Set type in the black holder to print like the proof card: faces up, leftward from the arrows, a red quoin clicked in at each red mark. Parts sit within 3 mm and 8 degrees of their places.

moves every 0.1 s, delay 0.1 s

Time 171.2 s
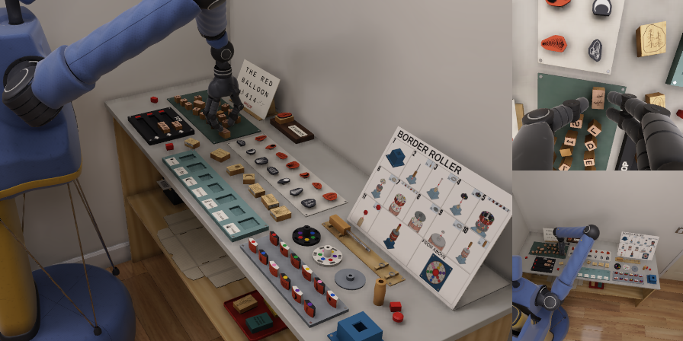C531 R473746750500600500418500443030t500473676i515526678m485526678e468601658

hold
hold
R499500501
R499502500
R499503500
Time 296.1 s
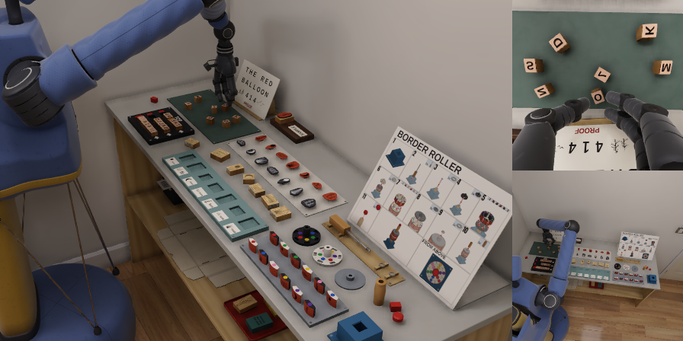C531 R473746802500600500455500590025t500476677i515523678m485523678e465614701

R499505500
R499505500
R499505500
R499505501
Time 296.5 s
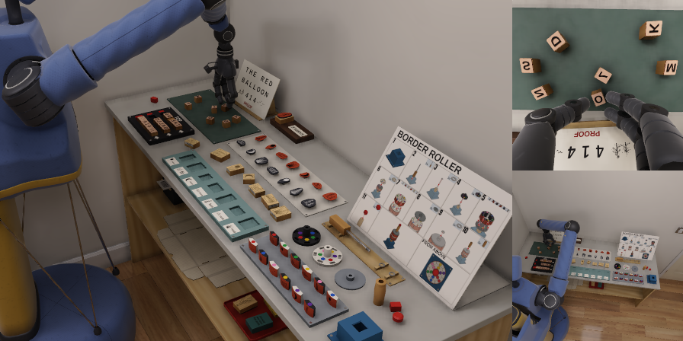C531 R473749801500600500455500590025t500476677i515523678m485523678e465615701

R499505501
R499504501
hold
hold
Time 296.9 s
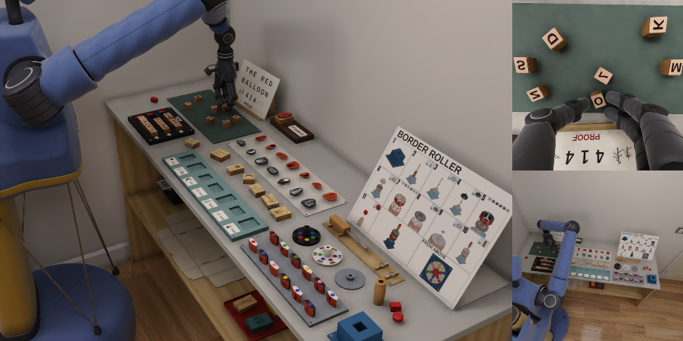C531 R473751802500600500455500590025t500476677i515523678m485523678e466617702

Rt500503500i500498500m500498500
Rt500505500i500496500m500495500
Rt500505500
Rt500505500i500496500m500495500
Ri500496500
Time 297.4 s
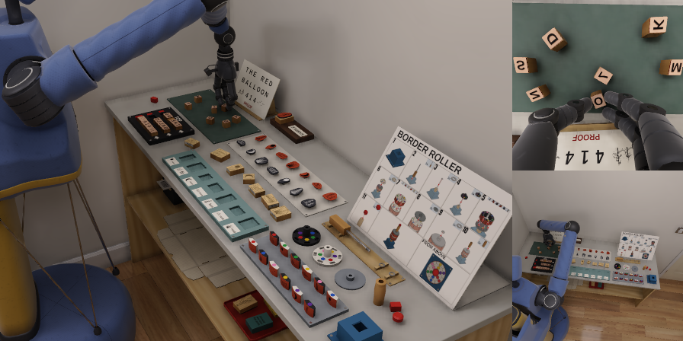C531 R473751802500600500455500590015t500481677i515520678m485518678e466617702

Rt500503499i500499500
Rt500505498i500497499m500497499
Rt500507497i500495498m500496498
hold
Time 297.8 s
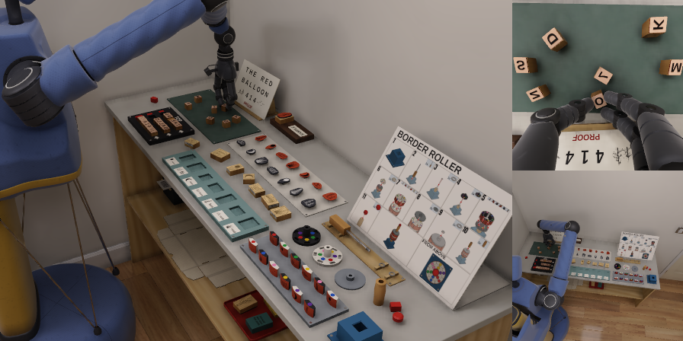C531 R473751802500600500455500590012t500483676i515519678m485516678e466617702

Rt500506498i500492498m500496499
hold
hold
Ri500492497
hold
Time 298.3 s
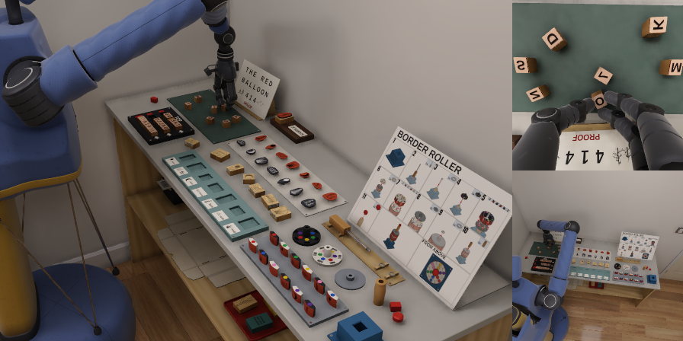C531 R473751802500600500455500590008t500484676i515519678m485511676e466617702

R499494500
R498488500
R498482500
R498480500e494488500
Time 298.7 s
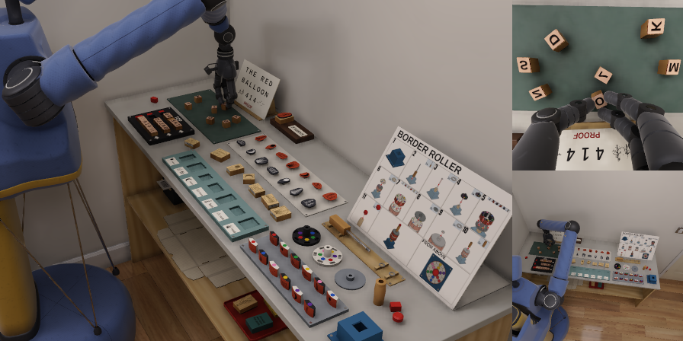C531 R473748801500600501455500589008t500484676i515519678m485511676e465615701

R495482499e495489499
R489487497500502500500
R475492493500505501500
R462494488500507501500
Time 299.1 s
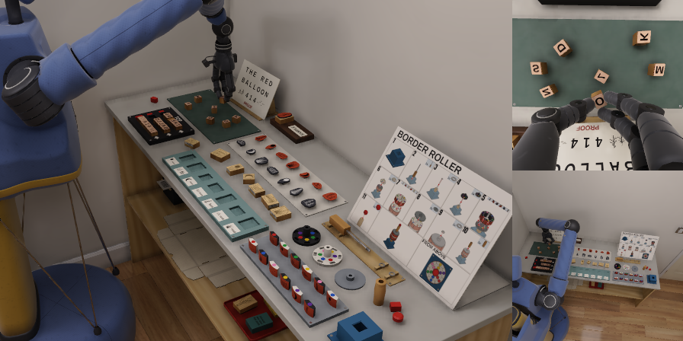C531 R470742800500600501457499590008t500484676i515519678m485511676e464611698

R449495485500509500500e502497490
R441497482500510500500e502497491
R437498481500511501500e502499493
R436499481500512502500e503501495
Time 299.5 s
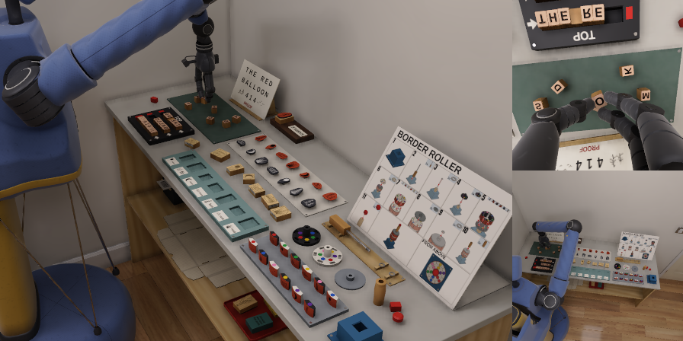C531 R451740795500600501468499595008t500484676i515519678m485511676e464609695

R436499481500512502500e502502498
R436499481501512501500e501503502
R440501482500511501500e501504505
R447503484500510502500t500504499e500505508
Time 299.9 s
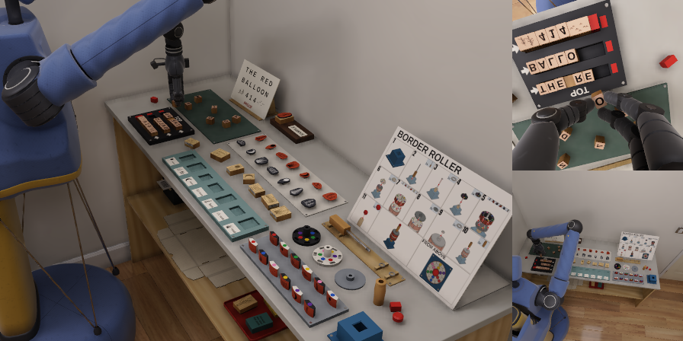C531 R422740786500600503487497599008t500484676i515519678m485511676e464609695

R460506488500507502500
R473507492500505501500
R486510496m500501500
R494512500i500493498
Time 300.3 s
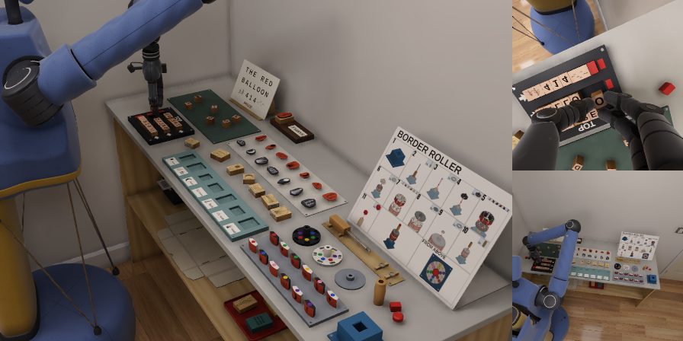C531 R408742781499600503496497600009t500484676i515519678m485511676e464610698

R498509501t500504499
hold
R499500500
Rt500503499i500494498m500501501
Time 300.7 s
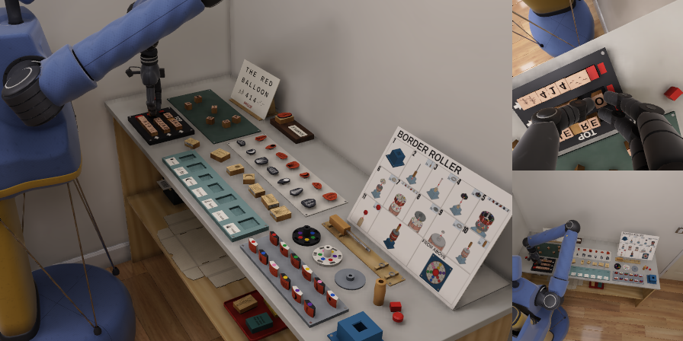C531 R407746781499600503497497600009t500483677i515519678m485512676e465613700

hold
R499501500500500501500t500502499i500495498m500502501
R500503499500500503500
R500505499
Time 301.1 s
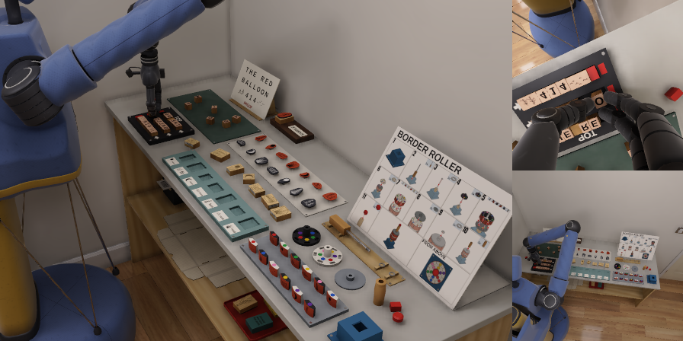C531 R407747780497600503497497600010t500483677i515519678m485513677e466614698

R500505499t500503499
R499504500t500504499m500499500
R499503501
R499502501t500502500i500498500
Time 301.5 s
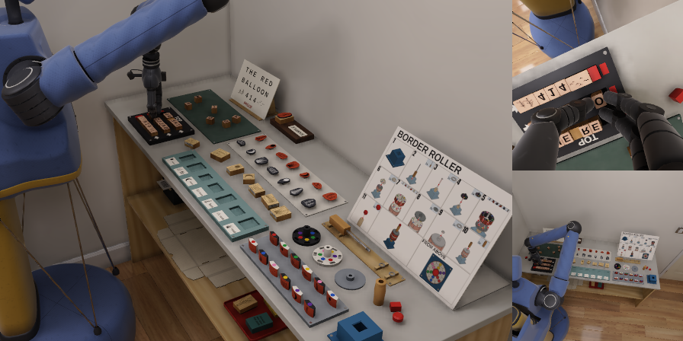C531 R407749780496600503497497600010t500483677i515519678m485513677e467616698

Rt500499500i500501500m500501500
Rt500497500i500502500m500503500
Rt500496499i500503499m500505500
Rt500496500i500503500m500505500
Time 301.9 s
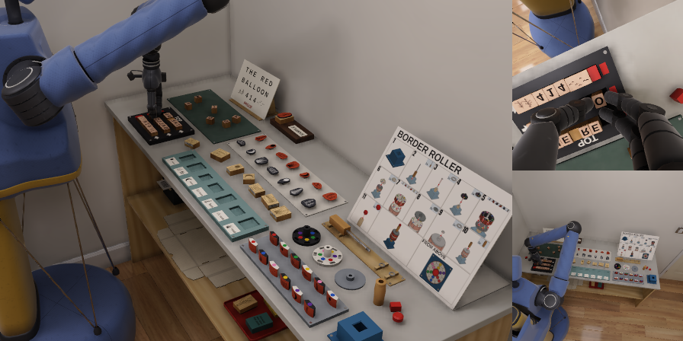C531 R407750780496600503497497600014t500481677i515520678m485514677e467617698

Rt500496500i500502500m500505500
Rt500498500i500499500
Ri500499500m500503501
hold
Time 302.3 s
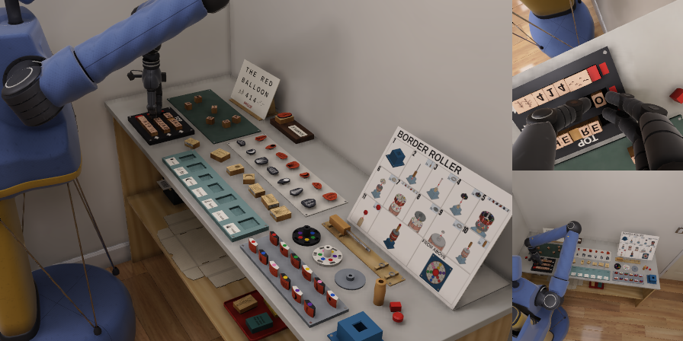C531 R407750780496600503497497600021t500477677i515521678m485520678e467617698

hold
R499495500
R499490500e498493495
R499486501e497490494
R499484501t500497500i500503500m500504500e498490493
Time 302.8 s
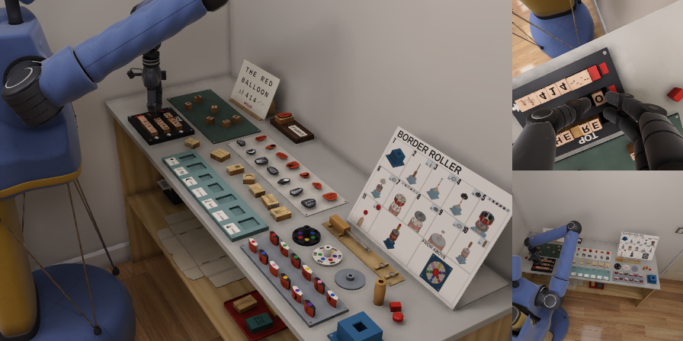C531 R407746780496600503497496600021t500477677i515521678m485521678e466614697

R504487500500499500500e500493492
R512491500500498500500t500497500
R525493500500495499500
R538494500499493499500
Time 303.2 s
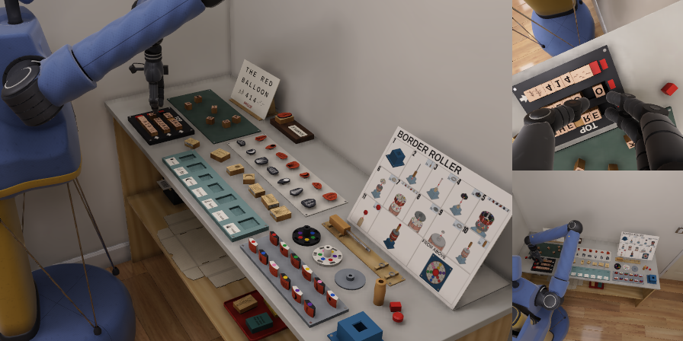C531 R413742780496600503493496600027t500474677i515524678m485525678e467611693

R550496499499491499500e506497477
R556499500500490499500e505497477
R560500499500489498500
R560501499499489498500
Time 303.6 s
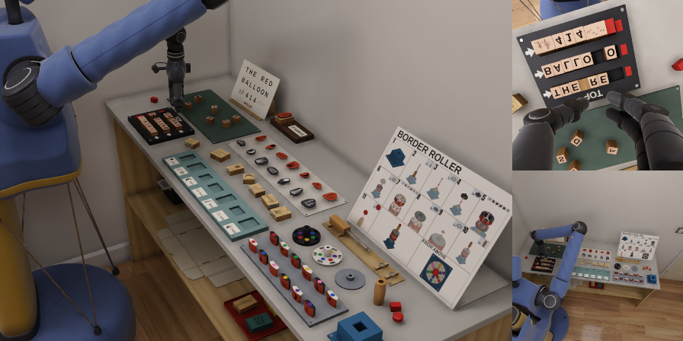C531 R436742779497600502479497598028t500474677i515524678m485525678e469610683

R560501499499489498500e504500487
R560501499499489498500e502499491
R560500499500489498500e502500493
R559501499500489498500e502502496
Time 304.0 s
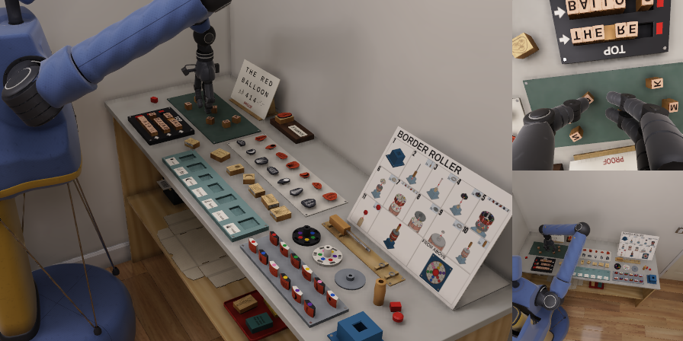C531 R461742779498600501463498593028t500474677i515524678m485525678e470610679

R554503499500490498500e501503500
R546505500499492498500
R534506500499494498500
R521506500500496498500
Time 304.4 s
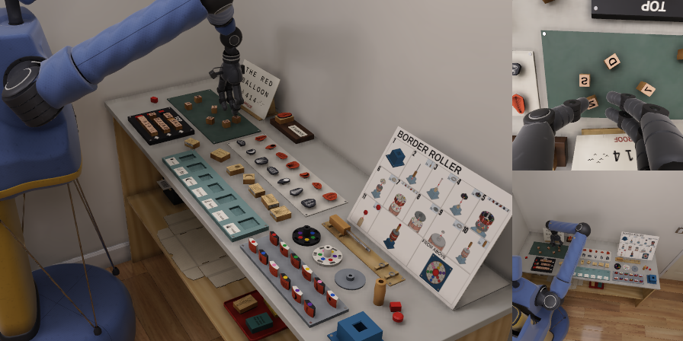C531 R480744778499600500453499588028t500474677i515524678m485525678e470611679

R509505500
R502502501
hold
R498499501
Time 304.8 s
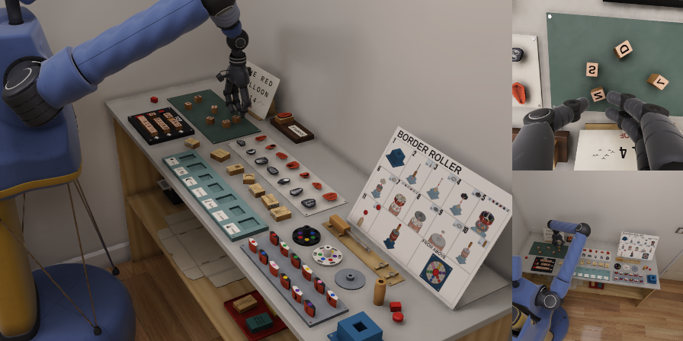C531 R484746778500600500451500587028t500474677i515524678m485525678e471612679

hold
hold
hold
R499501501500499500500
R499503501
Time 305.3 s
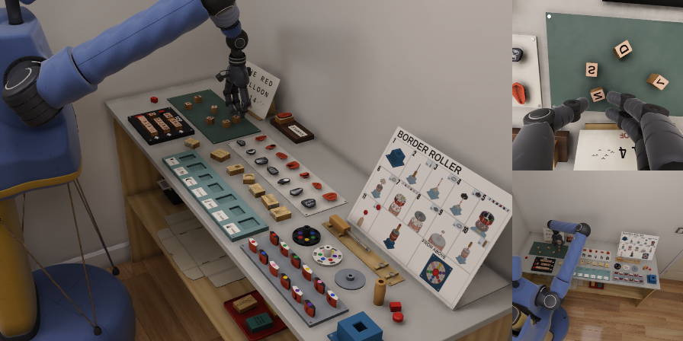C531 R484746778500600500450500587028t500474677i515524678m485525678e471613679

R499505501
R499505500
R499504500
R498504500
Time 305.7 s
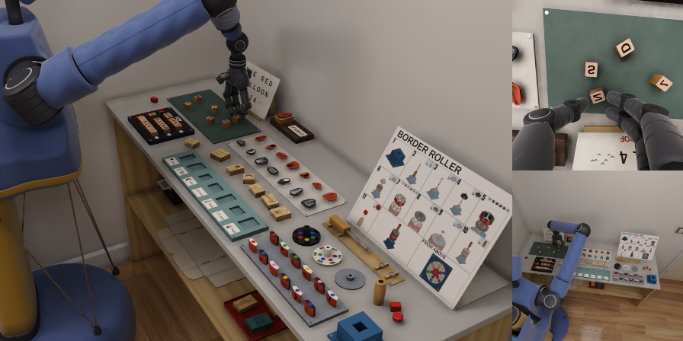C531 R484749778500600500450500587028t500474677i515524678m485525678e472614680

R498504501
R499504501
R499502500
R499501500
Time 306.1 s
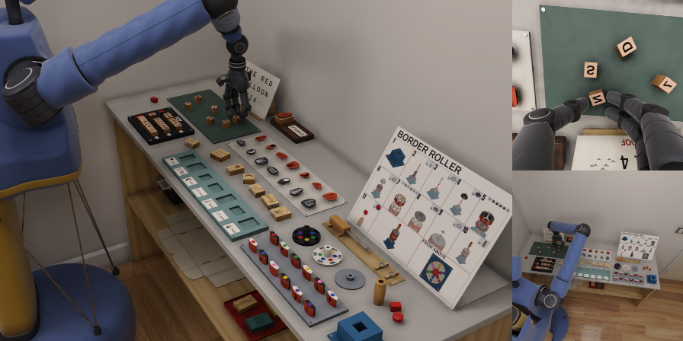C531 R484751778500600500450500587028t500474677i515524678m485525678e472615680

hold
Rt500504500i500496500m500496500
Rt500505500m500495500
Rt500505500i500495500m500495500
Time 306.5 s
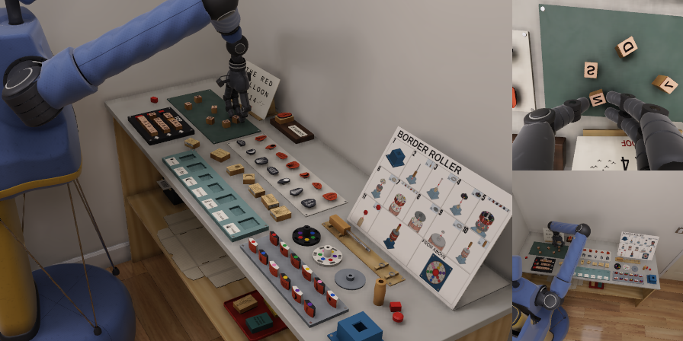C531 R484751778500600500450500587023t500477677i515522678m485522678e473616680

Rt500504500i500496500m500495500
Rt500503499i500498499m500498499
Rt500505498i500496499m500497499
Rt500507497i500494498m500496498
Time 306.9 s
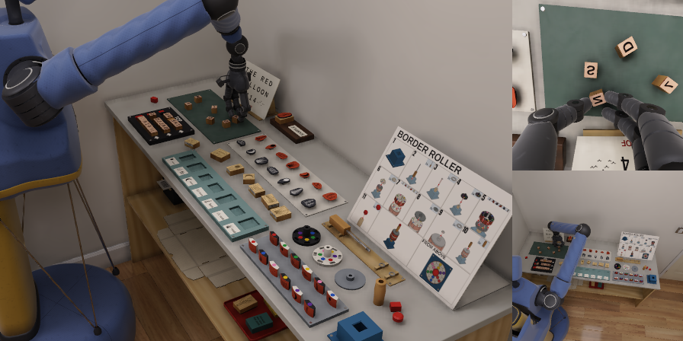C531 R484751778500600500450500587017t500480676i515521678m485518677e473616680

hold
Rt500506498i500493498m500497499
hold
Ri500492498
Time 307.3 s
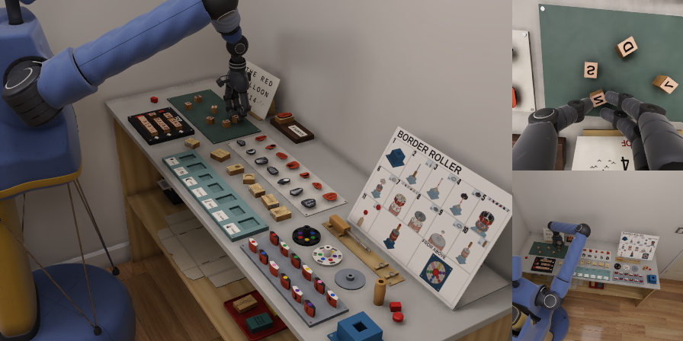C531 R484751778500600500450500587014t500481676i515521678m485515676e473616680

R499497500m500499500
R499493500
R499487501e496492501
R498481501
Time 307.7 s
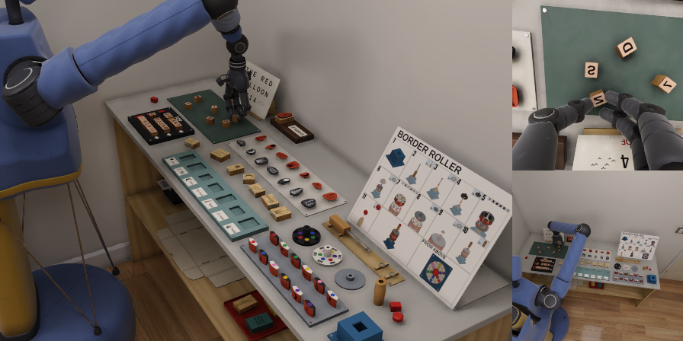C531 R484750778500600500450500587013t500481676i515521678m485514676e472615680

R497478501
R493483501500498500500
R486489502499494500500
R471492504499489500500
